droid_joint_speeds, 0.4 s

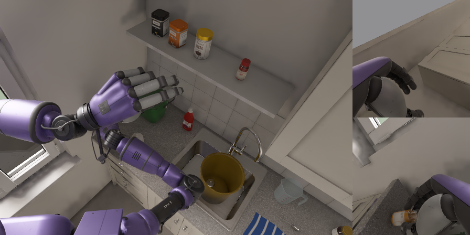R joints 45 48 -55 118 31 -67 9, 770 -294 986, 35 -28 -89, 71 70 6, 33, tips 26 52 217, 42 111 220, 10 111 218, -18 75 98, -39 73 89. L joints 114 -15 -78 90 -23 -33 95, 421 -575 1756, 44 -89 -9, 39 28 -88, 66, tips 26 -36 218, 41 -128 220, 11 -128 219, -17 -70 115, -38 -68 104. Torso joints 587. Camera -101 -496 2292, 61 -14 -78, -11 -99 8

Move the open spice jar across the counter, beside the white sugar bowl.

[-0.01, 0.00, -0.01, 0.00, -0.02, 0.01, 0.01, 0.89, 0.000, 0.000, 0.000, 0.000, 0.000, 0.000, 0.000, 0.000, 0.000, 0.000, 0.000, 0.000, 0.000, 0.000, 0.000, 0.00, 0.00, 0.00, 0.00, 0.00, 0.00, 0.00, 0.61, 0.000, 0.000, 0.000, 0.000, 0.000, 0.000, 0.000, 0.000, 0.000, 0.000, 0.000, 0.000, 0.000, 0.000, 0.000, 0.000]
